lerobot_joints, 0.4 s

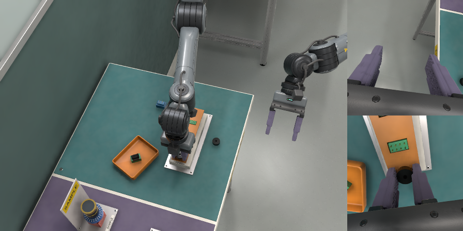R joints 44 -1 -2 46 9 -90 5, 657 -235 70, 0 0 -100, 20 98 0, 25. L joints 32 29 -56 102 -12 -62 -115, 592 71 149, 74 -13 -66, -17 -99 0, 68. Torso joints 549. Base. Camera 1259 -64 1302, -51 -15 -85, -15 98 -8
{"right_j1.pos": 43.9, "right_j2.pos": -1.5, "right_j3.pos": -1.7, "right_j4.pos": 46.1, "right_j5.pos": 8.9, "right_j6.pos": -90.1, "right_j7.pos": 5.1, "right_grip.pos": 26, "left_j1.pos": 32.4, "left_j2.pos": 28.7, "left_j3.pos": -55.9, "left_j4.pos": 101.7, "left_j5.pos": -11.7, "left_j6.pos": -62.2, "left_j7.pos": -114.9, "left_grip.pos": 73, "t1.pos": 549.2, "forward.pos": 0.0, "left.pos": 0.0, "turn_left.pos": 0.0}

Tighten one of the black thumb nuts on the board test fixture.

{"right_j1.pos": 47.5, "right_j2.pos": -4.1, "right_j3.pos": -1.7, "right_j4.pos": 39.7, "right_j5.pos": 32.5, "right_j6.pos": -87.1, "right_j7.pos": 34.1, "right_grip.pos": 15, "left_j1.pos": 32.4, "left_j2.pos": 28.7, "left_j3.pos": -56.0, "left_j4.pos": 101.6, "left_j5.pos": -11.7, "left_j6.pos": -62.2, "left_j7.pos": -114.9, "left_grip.pos": 73, "t1.pos": 549.2, "forward.pos": 0.0, "left.pos": -0.1, "turn_left.pos": 0.0}
